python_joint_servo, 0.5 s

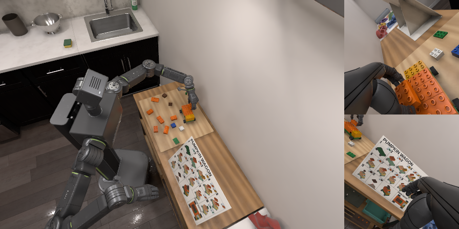R joints 122 100 -90 131 -78 80 -170, 360 -338 1152, 0 0 -100, 91 42 0, 81, tips 13 -10 103, 18 89 104, 3 90 105, -11 90 102, -24 88 86. L joints 77 62 -86 74 117 -57 -57, 565 345 937, 0 0 -100, -52 85 0, 42, tips 13 -12 104, 20 -67 105, 5 -67 105, -8 -35 48, -18 -34 43. Torso joints 741. Base. Camera 480 -497 2068, -4 55 -83, 99 10 2
right.servo_j([2.135, 1.739, -1.576, 2.284, -1.368, 1.403, -2.973])
right.gripper.move(0.081)
right.move_thumb(0.013, -0.010, 0.103)
right.move_index(0.018, 0.089, 0.104)
right.move_middle(0.003, 0.090, 0.105)
right.move_ring(-0.011, 0.090, 0.102)
right.move_little(-0.024, 0.088, 0.086)
left.servo_j([1.338, 1.080, -1.502, 1.296, 2.038, -0.996, -1.002])
left.gripper.move(0.042)
left.move_thumb(0.013, -0.012, 0.104)
left.move_index(0.020, -0.067, 0.105)
left.move_middle(0.005, -0.067, 0.105)
left.move_ring(-0.008, -0.035, 0.048)
left.move_little(-0.018, -0.034, 0.043)
torso.move(0.741)
base.move(0.000, 0.000, 0.000)

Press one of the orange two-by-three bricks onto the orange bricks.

left.servo_j([1.330, 1.087, -1.512, 1.227, 2.135, -1.115, -1.245])
left.gripper.move(0.028)
left.move_thumb(0.014, -0.033, 0.100)
left.move_index(0.019, -0.056, 0.104)
left.move_middle(0.005, -0.057, 0.103)
left.move_ring(-0.008, -0.034, 0.048)
